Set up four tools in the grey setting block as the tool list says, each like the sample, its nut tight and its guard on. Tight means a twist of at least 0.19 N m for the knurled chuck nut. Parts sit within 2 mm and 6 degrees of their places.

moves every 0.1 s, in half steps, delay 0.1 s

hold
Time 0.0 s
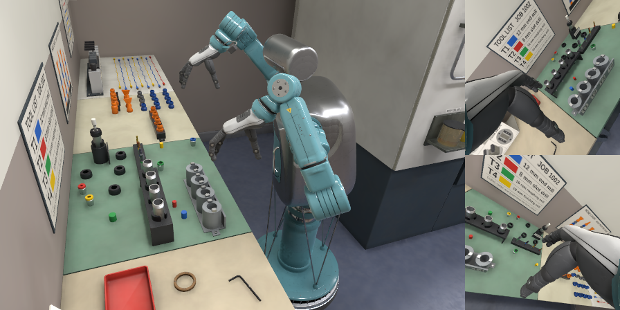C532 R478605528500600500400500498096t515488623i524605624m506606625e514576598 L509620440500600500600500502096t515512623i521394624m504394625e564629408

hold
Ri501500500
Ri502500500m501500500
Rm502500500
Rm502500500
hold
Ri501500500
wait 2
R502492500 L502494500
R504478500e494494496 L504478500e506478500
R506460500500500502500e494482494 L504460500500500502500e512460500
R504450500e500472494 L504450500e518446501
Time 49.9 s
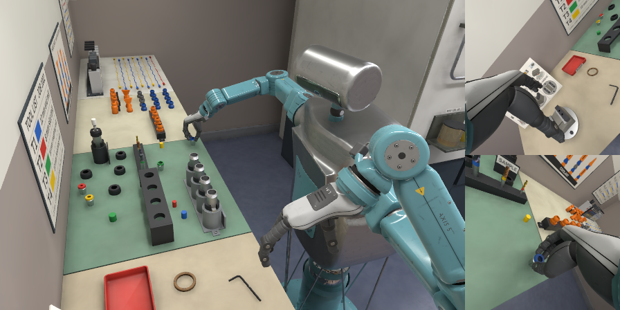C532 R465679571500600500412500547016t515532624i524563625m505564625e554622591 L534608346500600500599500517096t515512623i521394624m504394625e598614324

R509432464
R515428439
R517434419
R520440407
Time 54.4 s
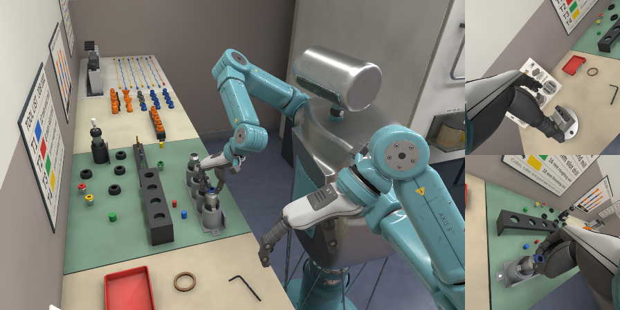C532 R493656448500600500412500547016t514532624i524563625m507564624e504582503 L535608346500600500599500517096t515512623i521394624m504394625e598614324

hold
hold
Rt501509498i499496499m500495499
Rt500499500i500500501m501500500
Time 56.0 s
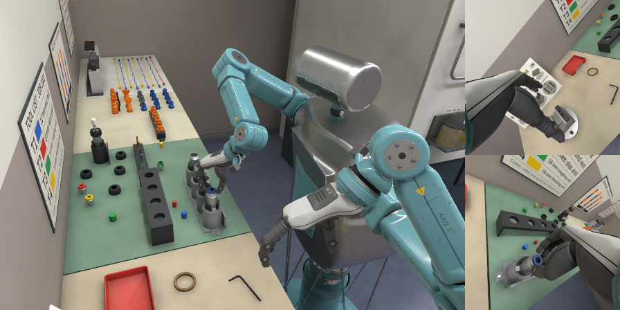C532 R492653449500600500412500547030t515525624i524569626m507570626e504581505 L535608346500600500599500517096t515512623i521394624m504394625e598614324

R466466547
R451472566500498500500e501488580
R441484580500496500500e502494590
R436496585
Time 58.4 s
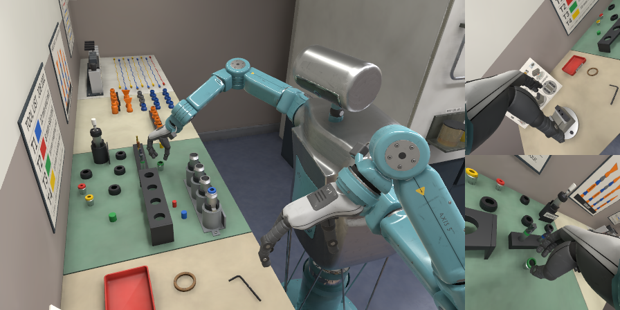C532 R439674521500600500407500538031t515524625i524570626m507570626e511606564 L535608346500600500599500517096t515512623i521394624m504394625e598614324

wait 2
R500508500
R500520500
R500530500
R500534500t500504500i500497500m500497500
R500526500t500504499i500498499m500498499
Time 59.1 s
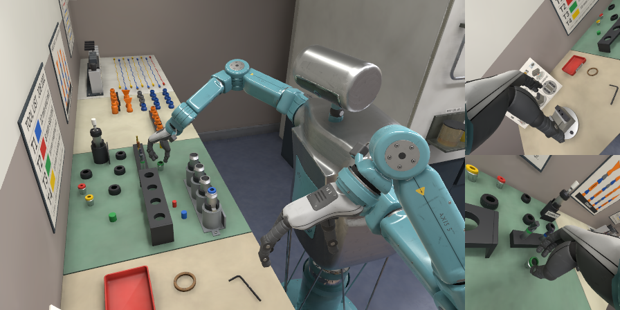C532 R439680521500600500407500538030t515525625i524569626m507569626e510608564 L534608346500600500599500517096t515512623i521394624m504394625e598614324

R500516500t501510498i499495499m500495498
Rt500501500i500499500m500499500
Rt500506499i500497500m500497500
Rt501512497i499494499m499494499
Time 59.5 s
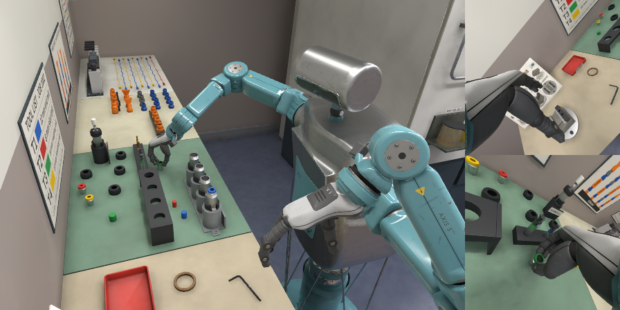C532 R439682521500600500407500538021t515530624i524566625m507566625e510609564 L535608346500600500599500517096t515512623i521394624m504394625e598614324

Rt502518495i499491498m499491497
Rt501516495
Rt501517494i499490497m500490496
hold
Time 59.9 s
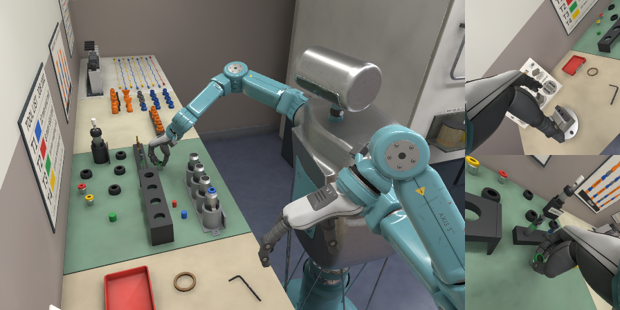C532 R439682521500600500407500538016t516533623i524564625m506564625e510609564 L534608346500600500599500517096t515512623i521394624m504394625e598614324

hold
R500490500
R500476500
R504454496
R510438492e510472504
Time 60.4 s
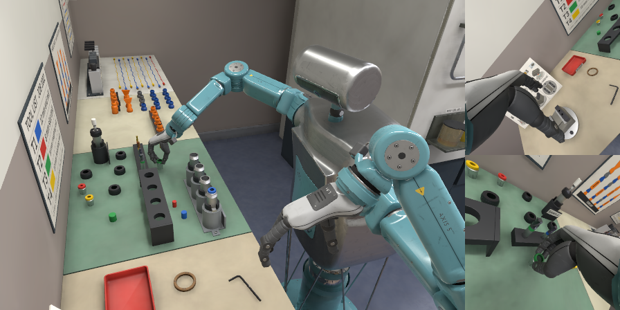C532 R440677521500600500407500538016t516533623i524564625m506564625e510607564 L534608346500600500599500517096t515512623i521394624m504394625e598614324

R521422481e512464504
R535416467500498500500e512458498
R548420456
R556428448
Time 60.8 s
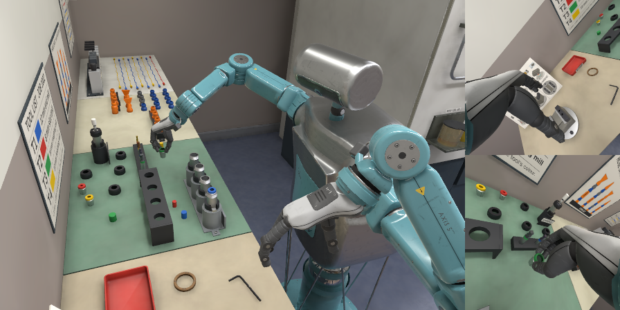C532 R448658514499600499407500537016t516533623i524564625m506564625e513599565 L535608346500600500599500517096t515512623i521394624m504394625e598614324

R563434441500498498500
R567442437500496498500
R571450435
R573458433500498500500e495458466
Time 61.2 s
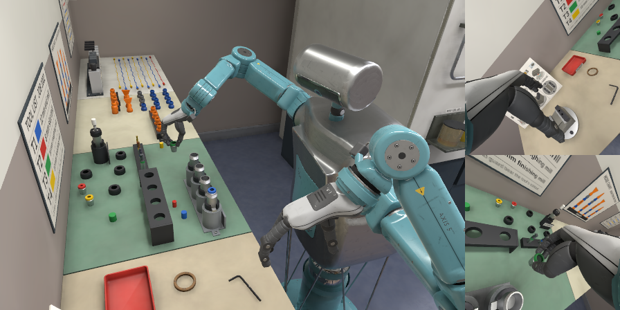C532 R460648502500600500406500535016t516533623i524564625m506564625e513592561 L535608346500600500599500517096t515512623i521394624m504394625e598614324

R575466429e492456456
R573474431500498498500e490460452
R567486437500496498500e490466454
R556498448
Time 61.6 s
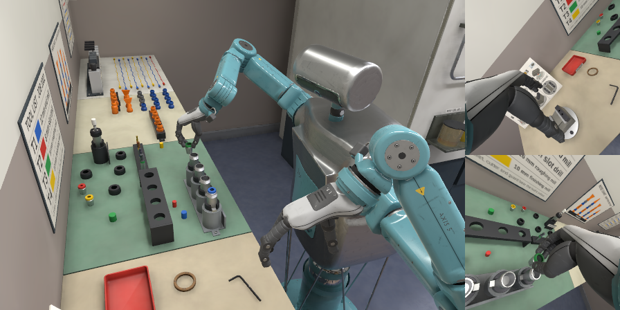C532 R477642487499600500406499533016t516533623i524564625m506564625e511584552 L535608346500600500599500517096t515512623i521394624m504394625e598614324

R540516464
R523528479
R508524490
R502512496
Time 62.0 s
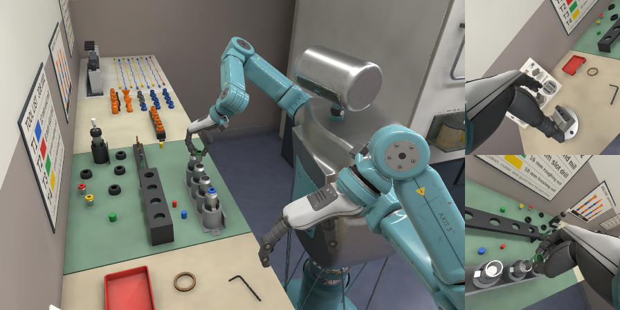C532 R481646483500600500406500533016t516533623i524564625m506564625e509583547 L534608346500600500599500517096t515512623i521394624m504394625e598614324

hold
hold
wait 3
R500512502
R500522502
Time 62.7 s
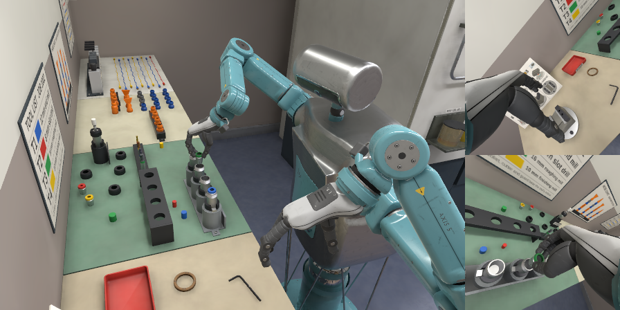C532 R481647483500600500406500533016t516533623i524564625m506564625e508584546 L535608346500600500599500517096t515512623i521394624m504394625e598614324

R500528502
R500526500
R500526500
R500524500t500516494i498490497
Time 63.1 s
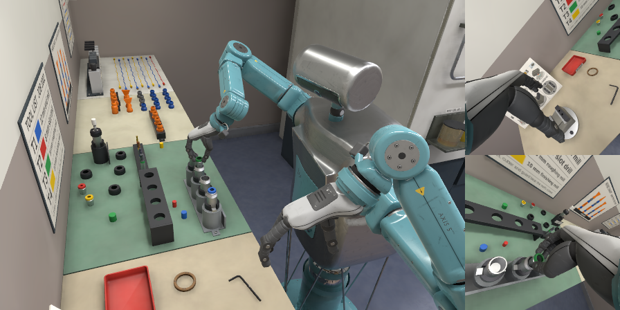C532 R481652483500600500406500533016t516533623i524564625m506564625e507587546 L534608346500600500599500517096t515512623i521394624m504394625e598614324

R502520500
R500514500
R500506500
hold
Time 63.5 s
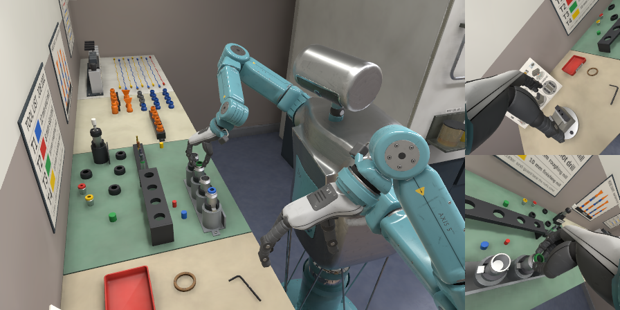C532 R481656483500600500406500533016t515532623i524563625m506564624e506588545 L535608346500600500599500517096t515512623i521394624m504394625e598614324

hold
Rt500509498i499495499m500496499
R500502500t500501500i500501500m500500501
Rt500499500m500501500
Rt500499500i500502500m500502500
